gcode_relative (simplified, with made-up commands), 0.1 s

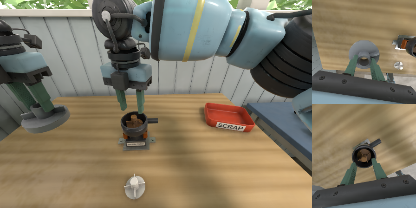R 521 12 153, 0 0 -100, -42 -91 0, 44. L 520 236 184, 1 1 -100, -27 -96 -1, 35. Base. Camera 242 -14 350, 82 -13 -56, -16 -99 0

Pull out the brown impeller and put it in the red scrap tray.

T1 G91 G1 X1.1 Y-1.0 Z-7.4 A0.0 B0.0 C0.0 S37.6
T2 G91 G1 X0.0 Y0.0 Z0.0 A0.0 B0.0 C0.0 S0.0
